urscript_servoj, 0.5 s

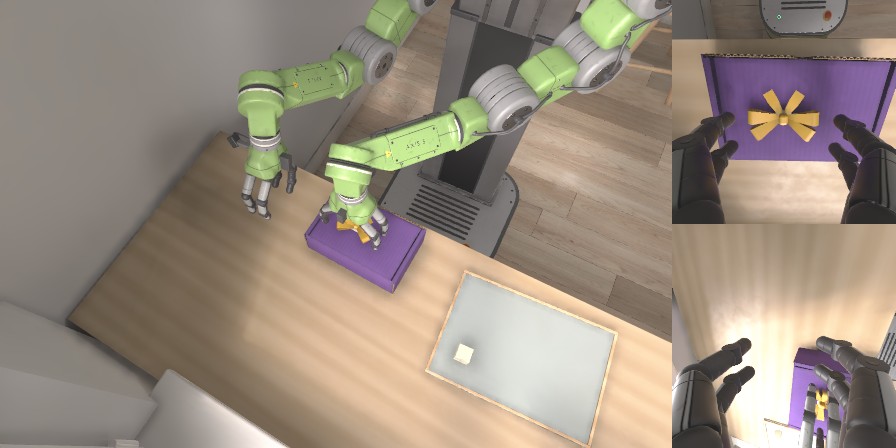R joints 14 -9 55 75 139 132 -61, 543 -280 174, 29 6 -96, -96 -3 -29, 72, tips 19 -44 147, 18 44 147, -18 44 147, -18 -44 147. L joints -37 12 56 29 41 -120 -15, 492 -109 105, 0 0 -100, 5 100 0, 110, tips 19 63 147, 18 -63 147, -18 -63 146, -18 63 146. Torso joints 725. Base. Camera 878 127 1055, -35 -26 -90, -48 87 -6
servoj([0.2410, -0.1627, 0.9551, 1.3090, 2.4252, 2.3039, -1.0694]) # right
rq_move(110) # right
set_thumb([0.019, -0.044, 0.147]) # right
set_index([0.018, 0.044, 0.147]) # right
set_middle([-0.018, 0.044, 0.147]) # right
set_ring([-0.018, -0.044, 0.147]) # right
servoj([-0.6388, 0.2042, 0.9847, 0.5035, 0.7133, -2.0883, -0.2688]) # left
rq_move(32) # left
set_thumb([0.019, 0.063, 0.147]) # left
set_index([0.018, -0.063, 0.147]) # left
set_middle([-0.018, -0.063, 0.146]) # left
set_ring([-0.018, 0.063, 0.146]) # left
set_torso([0.725])
set_base([0.000, 0.000, 0.0000])

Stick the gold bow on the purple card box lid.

set_ring([-0.018, -0.045, 0.147]) # right
servoj([-0.5437, -0.1792, 1.4033, 0.6266, 0.8750, -2.3470, -0.2018]) # left
rq_move(33) # left
set_middle([-0.018, -0.064, 0.146]) # left
set_ring([-0.018, 0.064, 0.146]) # left
set_base([0.000, 0.000, 0.0001])
